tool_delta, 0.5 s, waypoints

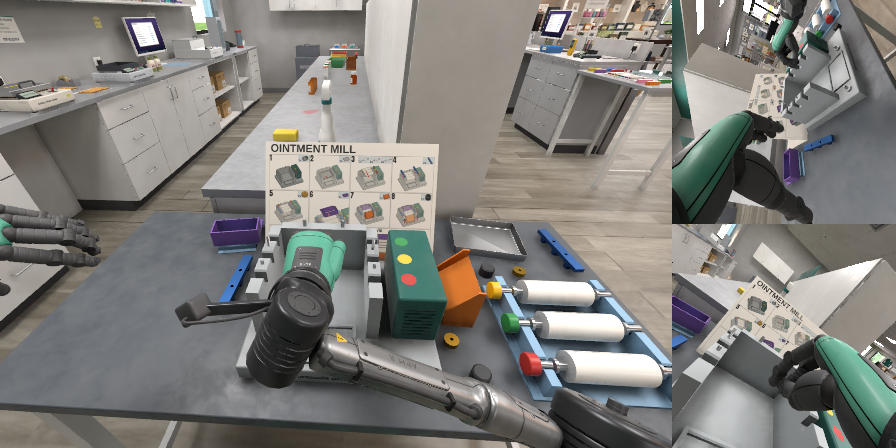R -42 334 342, 4 85 53, 6 -53 85, 0, tips 16 53 120, 27 50 123, 4 45 122, -10 41 61, -22 40 56. L -385 276 281, 6 86 50, -93 23 -28, 96, tips 15 12 123, 21 -106 124, 4 -106 125, -13 -107 122, -28 -104 102. Base. Head 3 30. Camera 1339, 0 58 82, 100 0 0

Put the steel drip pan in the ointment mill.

R417554516504499503509t495480505i502510501m499514504r500499505l501500501 L500499500t500500500i500500500m500500500 B500500500
